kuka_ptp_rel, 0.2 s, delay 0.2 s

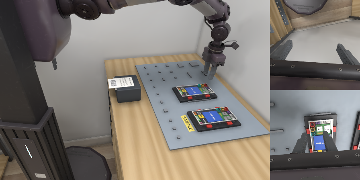R joints 28 105 -64 68 -60 25 -43, 227 -731 103, 0 0 -100, -96 -29 0, 39. L joints -28 -5 -12 134 -31 -109 37, 282 122 51, 0 0 -100, 0 100 0, 110. Torso joints 786. Base. Camera -590 -437 588, 80 6 -60, 9 -100 2

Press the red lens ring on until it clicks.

R: PTP_REL {A1 0.48, A2 1.74, A3 -0.02, A4 1.56, A5 -0.45, A6 0.34, A7 0.19}
R: GRIP(84.5)
